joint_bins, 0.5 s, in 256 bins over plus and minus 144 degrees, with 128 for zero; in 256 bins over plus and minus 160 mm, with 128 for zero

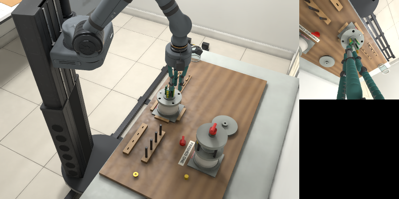R joints 58 -68 31 118 -8 36 109, 466 -74 187, 0 1 -100, -95 32 0, 21. Torso joints 907. Base. Camera 482 -1013 1070, -9 69 -72, 99 13 0

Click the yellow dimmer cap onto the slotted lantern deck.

133 134 128 126 127 131 101 57 128 128 128 128
